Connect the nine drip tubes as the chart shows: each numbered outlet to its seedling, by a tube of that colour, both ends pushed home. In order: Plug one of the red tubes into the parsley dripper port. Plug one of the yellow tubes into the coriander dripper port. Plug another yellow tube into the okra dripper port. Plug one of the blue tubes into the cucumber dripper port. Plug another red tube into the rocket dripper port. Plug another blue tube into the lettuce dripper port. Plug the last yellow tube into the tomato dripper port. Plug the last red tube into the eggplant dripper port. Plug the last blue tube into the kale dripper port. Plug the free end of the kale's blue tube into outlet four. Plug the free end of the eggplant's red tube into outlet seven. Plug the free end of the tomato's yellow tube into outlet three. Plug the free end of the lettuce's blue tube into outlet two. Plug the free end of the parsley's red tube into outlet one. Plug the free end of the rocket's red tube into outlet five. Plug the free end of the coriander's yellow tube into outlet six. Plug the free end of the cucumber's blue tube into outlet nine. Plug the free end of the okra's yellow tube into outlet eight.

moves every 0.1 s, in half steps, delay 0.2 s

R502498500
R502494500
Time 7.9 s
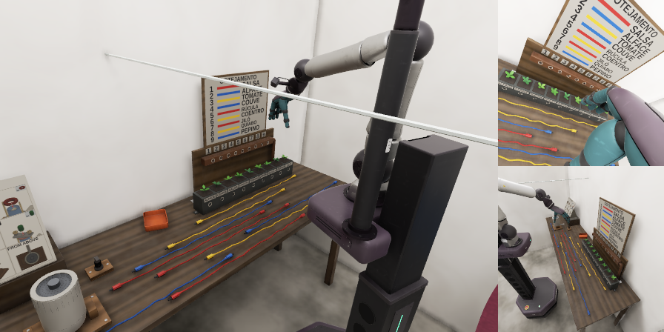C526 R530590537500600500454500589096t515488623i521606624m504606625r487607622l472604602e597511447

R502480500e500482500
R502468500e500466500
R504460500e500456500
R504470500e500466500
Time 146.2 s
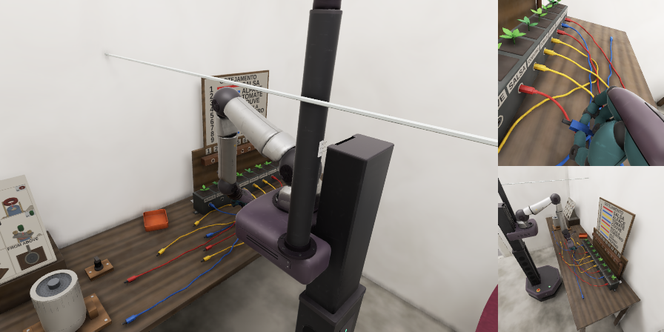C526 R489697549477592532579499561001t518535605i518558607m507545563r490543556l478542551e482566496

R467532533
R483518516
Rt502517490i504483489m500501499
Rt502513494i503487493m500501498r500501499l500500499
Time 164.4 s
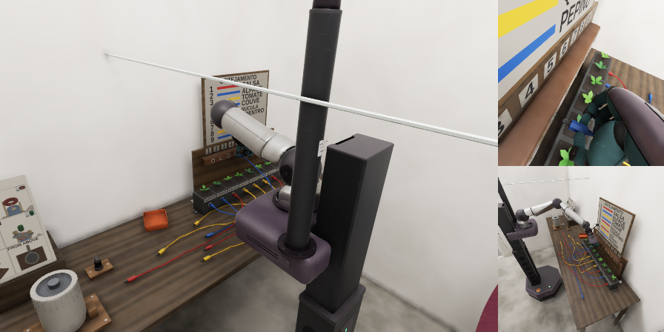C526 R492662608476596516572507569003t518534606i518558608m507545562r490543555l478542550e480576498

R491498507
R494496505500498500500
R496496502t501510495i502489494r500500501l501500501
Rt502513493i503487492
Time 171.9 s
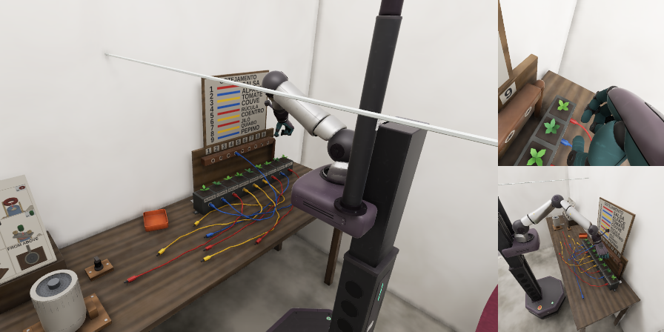C526 R545643638477596514572507569011t518529607i518565607m507543574r490540566l479539560e524554531

hold
hold
R503500486
R503502472
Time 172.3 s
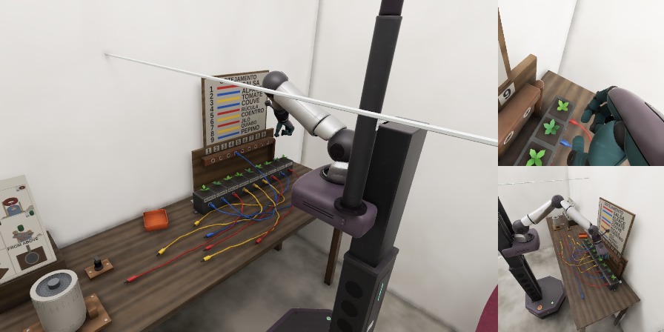C526 R545643638477596514572507569011t518529607i518565607m507543574r490540566l479539560e524554531

R505506447500498500500
R505510427502496500500
R507512399502494500500
R507516379502492500500
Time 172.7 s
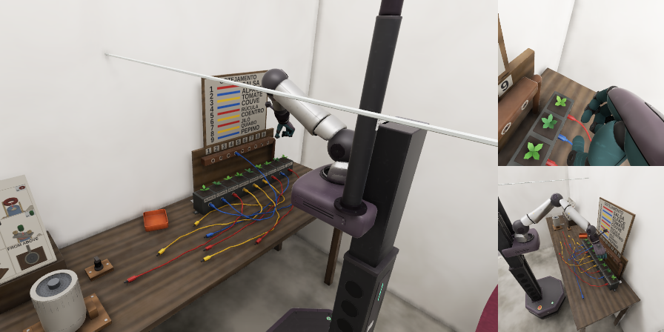C526 R545644631477596514571507570011t518529607i518565607m507543574r490540566l479539560e523550527

R508518367502492500500
R509520363502490500500
R509520361502488500500
R509520361500486498500
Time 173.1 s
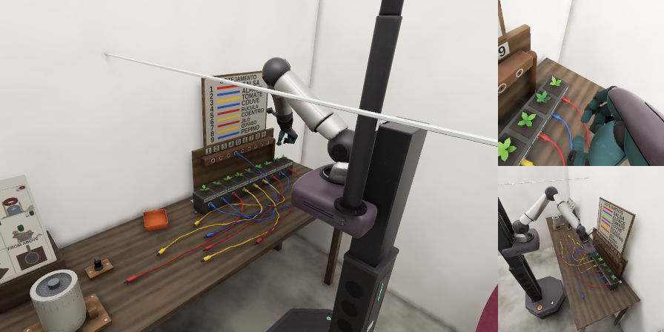C526 R546647609477596515568505573011t518529607i518565607m507543574r490540566l479539560e524539516

R509520361500486500500
R507520361500484500500
R507520361502482500500
R505520363502478500500
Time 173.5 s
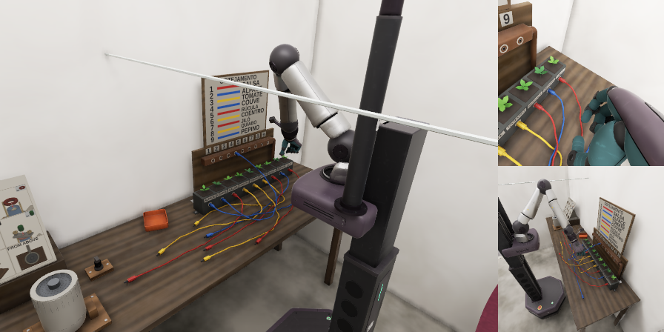C526 R547651585476596513561504579011t518529607i518565607m507543574r490540566l479539560e530528508

R501522363502476500500
R493526364500472500500
R482536369500466500500
R469546378502460502500
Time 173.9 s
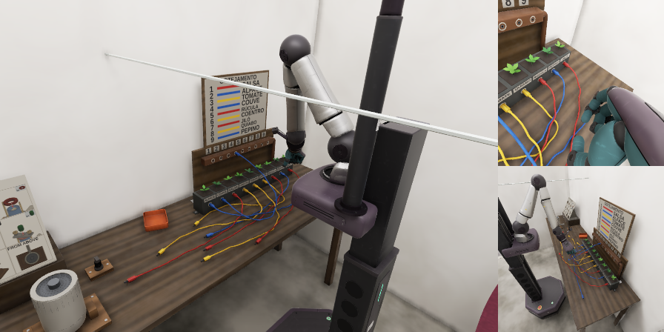C526 R547655561475596511550503587011t518529607i518565607m507543574r490540566l479539560e536522505

R454562390502452502500
R441574403502448502500e415590540
R432586418500444502500e403612537
R427592428500440502500
